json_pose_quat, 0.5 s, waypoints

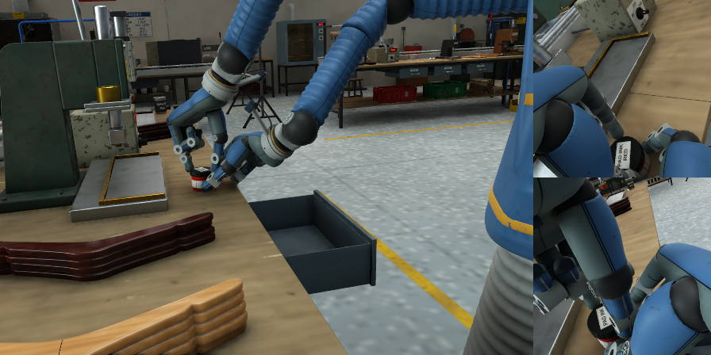R 859 137 205, 63 45 -63, 57 -82 0, 25, tips 27 42 198, 27 113 199, 11 73 101, -18 69 90. L 873 143 250, 0 1 -100, -100 -4 0, 35, tips 27 -35 198, 27 -119 199, 11 -72 101, -18 -69 90. Camera 86 1095 563, 50 -82 -28, -86 -51 -5
{"right": {"position": [0.859, 0.137, 0.205], "rotation": [0.130, -0.861, -0.272, -0.410], "gripper": 0.025, "thumb": [0.027, 0.042, 0.198], "index": [0.027, 0.113, 0.199], "middle": [0.011, 0.073, 0.101], "ring": [-0.018, 0.069, 0.090]}, "left": {"position": [0.873, 0.143, 0.250], "rotation": [0.001, -0.721, 0.693, 0.004], "gripper": 0.035, "thumb": [0.027, -0.035, 0.198], "index": [0.027, -0.119, 0.199], "middle": [0.011, -0.072, 0.101], "ring": [-0.018, -0.069, 0.090]}}

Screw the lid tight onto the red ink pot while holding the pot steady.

{"right": {"position": [0.859, 0.138, 0.205], "rotation": [0.131, -0.861, -0.273, -0.409], "gripper": 0.010, "thumb": [0.030, 0.071, 0.190], "index": [0.032, 0.083, 0.191]}, "left": {"position": [0.874, 0.144, 0.257], "rotation": [0.000, -0.866, 0.500, 0.002], "gripper": 0.040, "thumb": [0.027, -0.030, 0.198], "index": [0.027, -0.120, 0.199], "middle": [0.011, -0.070, 0.110], "ring": [-0.018, -0.066, 0.097]}}
